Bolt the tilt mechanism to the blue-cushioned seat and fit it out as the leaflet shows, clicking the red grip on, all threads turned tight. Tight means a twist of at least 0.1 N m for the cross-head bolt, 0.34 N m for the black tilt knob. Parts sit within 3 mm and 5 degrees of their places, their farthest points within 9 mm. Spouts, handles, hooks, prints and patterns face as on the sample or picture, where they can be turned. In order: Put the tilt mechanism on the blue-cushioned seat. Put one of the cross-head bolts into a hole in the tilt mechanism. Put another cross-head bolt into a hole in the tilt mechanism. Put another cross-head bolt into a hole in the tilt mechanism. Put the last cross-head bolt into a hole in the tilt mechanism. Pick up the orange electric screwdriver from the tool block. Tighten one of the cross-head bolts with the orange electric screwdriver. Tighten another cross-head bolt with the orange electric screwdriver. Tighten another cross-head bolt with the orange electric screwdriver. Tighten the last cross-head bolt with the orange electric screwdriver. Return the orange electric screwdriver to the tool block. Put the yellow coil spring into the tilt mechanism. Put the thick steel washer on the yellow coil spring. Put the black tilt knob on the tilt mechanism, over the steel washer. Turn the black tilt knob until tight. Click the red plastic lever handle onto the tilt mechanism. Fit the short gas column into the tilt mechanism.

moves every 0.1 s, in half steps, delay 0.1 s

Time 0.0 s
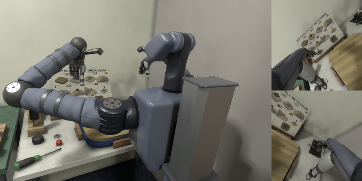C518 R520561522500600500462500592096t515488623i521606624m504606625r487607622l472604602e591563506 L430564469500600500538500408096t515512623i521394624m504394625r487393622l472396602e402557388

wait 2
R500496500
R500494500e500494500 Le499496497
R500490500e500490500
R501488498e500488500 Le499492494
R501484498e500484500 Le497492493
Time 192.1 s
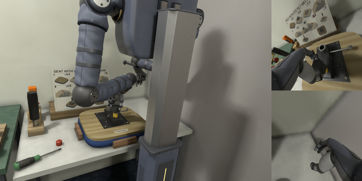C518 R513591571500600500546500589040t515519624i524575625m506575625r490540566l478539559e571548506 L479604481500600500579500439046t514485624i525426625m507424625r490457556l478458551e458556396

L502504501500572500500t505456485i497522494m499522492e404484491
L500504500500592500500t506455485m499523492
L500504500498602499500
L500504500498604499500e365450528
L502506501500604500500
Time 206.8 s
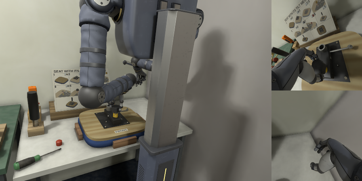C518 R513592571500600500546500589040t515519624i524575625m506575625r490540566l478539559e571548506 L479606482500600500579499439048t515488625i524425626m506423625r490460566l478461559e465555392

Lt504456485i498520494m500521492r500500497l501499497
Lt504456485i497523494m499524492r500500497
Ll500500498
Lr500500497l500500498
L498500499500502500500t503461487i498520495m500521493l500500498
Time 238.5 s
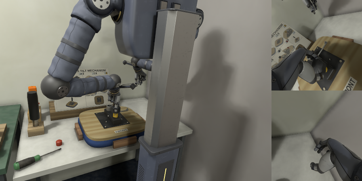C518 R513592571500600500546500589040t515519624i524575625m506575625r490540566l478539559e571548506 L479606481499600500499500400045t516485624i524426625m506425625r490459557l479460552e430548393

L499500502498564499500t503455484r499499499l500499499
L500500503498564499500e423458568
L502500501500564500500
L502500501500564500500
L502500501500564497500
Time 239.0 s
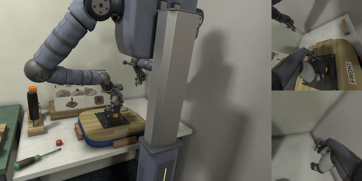C518 R513592571500600500546500589040t515519624i524575625m506575625r490540566l478539559e571548506 L479606481499600500441499419044t516485624i524426625m506425625r490458556l478459551e409538408

L500500503500560497500
L500500503500552500500
L500500503500546500500
L500500503500542500500
L500500503500542500500
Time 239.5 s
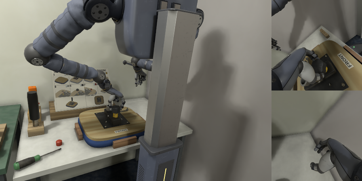C518 R513592571500600500546500589040t515519624i524575625m506575625r490540566l478539559e571548506 L479606481500600500409500459044t517485625i524426626m506425625r490458556l478459551e400526428

L502500501500542500500
L502500501500542500500
L502500501500544500500t500456484r500499499l500499500
L502500501500544500500
L502500501500542500500
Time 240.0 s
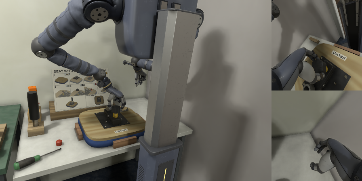C518 R513592571500600500546500589040t515519624i524575625m506575625r490540566l478539559e571548506 L479606481500600501400500497044t519485625i524426626m506426625r490458556l478459551e400521441

L502500501498542499500
L500500500498544499500t496456484m500521492
L500500500500544500500e518496538
L500500500500544500500
L500500500500544500500t493456484
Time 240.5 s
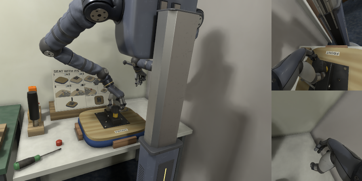C518 R513592571500600500546500589040t515519624i524575625m506575625r490540566l478539559e571548506 L479606481500600500406500535044t521485624i523425626m506426625r490457556l478458551e404520450

L500500500500544500500
L500500500500540500500
L500500500500528500500t490456484
L498500499500520500500
L500500500500500500500t487456484i499524493
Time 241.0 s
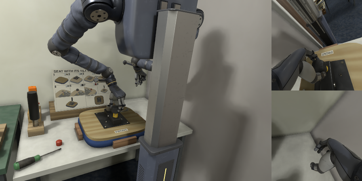C518 R513592571500600500546500589040t515519624i524575625m506575625r490540566l478539559e571548506 L479606481500600500423500564044t524484624i523425626m505426625r490457556l478458551e409520457

hold
Lt486456484
hold
L502500501500504500500
Lt491460487i499520495m500518494
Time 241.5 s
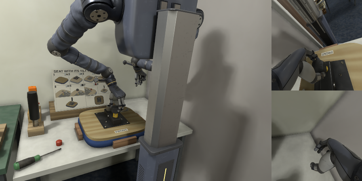C518 R513591571500600500546500589040t515519624i524575625m506575625r490540566l478539559e571548506 L479606481500600500422500562044t522485624i523425626m506426625r490457556l478458551e409520457

Lt494484497i500508498m501508498
Lt500501500i500499500m500499500
Lt500502500i500498500m500498500
L500500500t499503500i500497500m500497500
Lt498503500i500497500m500496500
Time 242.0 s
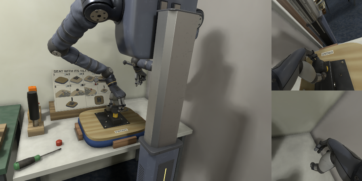C518 R513592571500600500546500589040t515519624i524575625m506575625r490540566l478539559e571548506 L479606481500600501422500563049t524487624i524423626m505424626r490457556l478458551e409520457

Lt495508500i500491500m500490500r500500503l501502502
Lt494507500m501491500r500501503l500501502
Lt495504500r500502507l501502505
Lt496500500r500501504l500501503
Ll501502504
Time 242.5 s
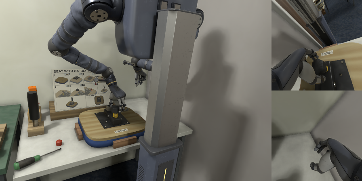C518 R513592571500600500546500589040t515519624i524575625m506575625r490540566l478539559e571548506 L479606481500600500423500563066t517495624i524414626m506414626r490459561l478460554e409520457

L500494500r500500502l501501503
L500486500t499499500
L498470499r500500502
L500456500r500500502l500500501
L500448500l500500501
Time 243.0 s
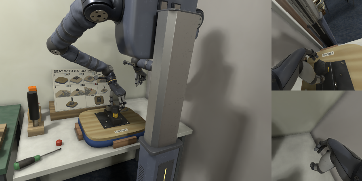C518 R513592571500600500546500589040t515519624i524575625m506575625r490540566l478539559e571548506 L479601481500600500423500563065t515493624i524413626m506414626r490459564l479461558e408519457

L500450500
L500462500r500501501e489478507
L500476500
L500488500
hold
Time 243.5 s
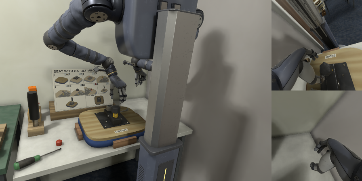C518 R513592571500600500546500589040t515519624i524575625m506575625r490540566l478539559e571549506 L479591481500600501423500563065t515493624i524413626m506414626r490460566l479461559e404513458

Ll500500501
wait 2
B493500500
B478500500
B463500500
B456500500
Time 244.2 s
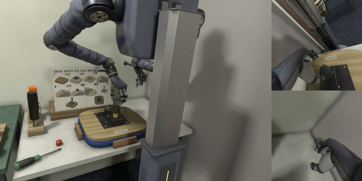C518 R515593567501600499546500589040t515519624i524575625m506575625r490540566l478539559e573548502 L481592477501600499423501563065t515493624i524413626m506414626r490460566l478461560e406513454

L508496484502500501500 B456500501
B464500501
B479500501
hold
hold
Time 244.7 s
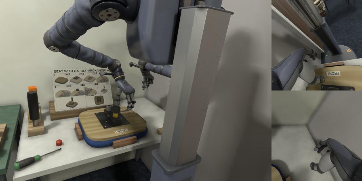C518 R525591548500600501546499589040t515519624i524575625m506575625r490540566l478539559e582548484 L492591458500600501423499563065t515493624i524413626m506414626r490460566l478461560e415513436

hold
hold
L505496491
hold
hold
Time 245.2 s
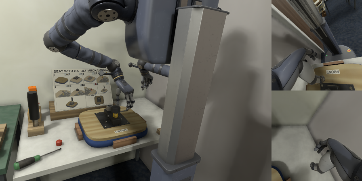C518 R524591550500600500546500589040t515519624i524575625m506575625r490540566l478539559e582548485 L491591460500600500423500563065t515493624i524413626m506414626r490460566l478461560e415513437

hold
hold
hold
L503498497
L506498502501498498500
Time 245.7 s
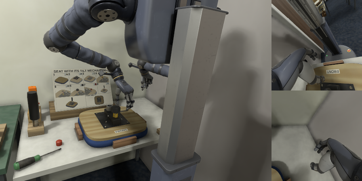C518 R524592550500600500546500589040t515519624i524575625m506575625r490540566l478539559e582548485 L490591460500600500423500563065t515493624i524413626m506414626r490460566l478461560e415513437

L511498509503494497500
L518498515504492495500e505518491
L527496520505488494500e509528486
L532494524505484494500e510530485
L535490529505478491500e512534482
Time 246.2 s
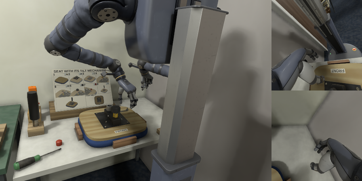C518 R524592550500600500546500589040t515519624i524575625m506575625r490540566l478539559e582548485 L496590464504600503418501557065t515493624i524413626m506414626r490460566l478461560e416516435

L538488536507474488500e515540476
L537486543509470486500e517544473
L534482549507464485500e521548468
L526482553506460484500e523550462
L517482555504454485500e526550456
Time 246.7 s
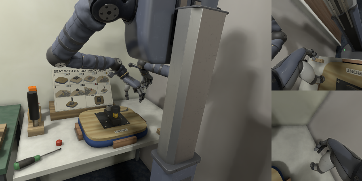C518 R524592550500600500546500589040t515519624i524575625m506575625r490540566l478539559e582549485 L506586476514598512405510531065t515493624i524413626m506414626r490460566l478461560e421527429

L504484558503450484500e528550450
L488486558501446483500e532550446
L470494558498442483500e534550440
L451502553496438483500e535546436
L433510543491436485500e536542431
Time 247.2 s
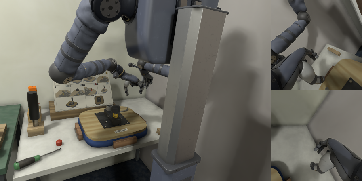C518 R524592550500600500546500589040t515519624i524575625m506575625r490540566l478539559e582549485 L503583493521596520405525481065t515493624i524413626m506414626r490460566l478461560e429541415

L416520532490434487500e540536427
L401530517489434488500e541532422
L388540501488434490500e539526421
L379550483485434490500e539520421
L372556464484434494500e539514421
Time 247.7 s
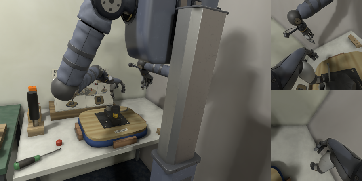C518 R524592550500600500546500589040t515519624i524575625m506575625r490540566l478539559e582549485 L476591498520596522439530427065t515493624i524413626m506414626r490460566l478461560e439551395

L370558444483436496500e541508422
L372558428483440499500e538504425
L375558415483442502500e537498430
L382554405482446503500e535494433
L392548398483452504500e533492439
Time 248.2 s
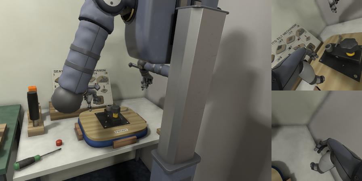C518 R524591550500600500546500589040t515519624i524575625m506575625r490540566l478539559e582548485 L441607479511598515491516402065t515493624i524413626m506414626r490460566l478461560e450552374

L404542397485458506500e530490445
L417534400485462506500
L429526407486466507500
L441518418489472507500
L454512431491478505500
